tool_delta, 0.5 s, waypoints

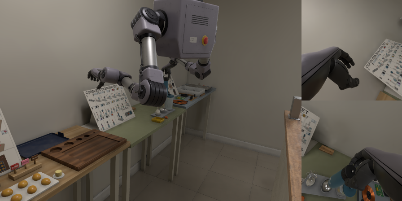R 142 296 1891, 0 100 1, -73 -1 68, 39, tips 14 20 124, 23 74 125, 5 73 125, -12 41 58, -27 39 53. L -289 249 1255, -42 74 52, 31 66 -69, 40, tips 15 -19 124, 23 -74 125, 5 -75 125, -13 -75 122, -34 -75 109. Base. Camera 1393, 1 26 97, 100 -6 0

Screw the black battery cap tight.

R502499508501499603486t505540485i498477494m500479492r500500500l500501499 L499501500500500500499t500500500i500500500m500501500r500500500l500500500 B500500500
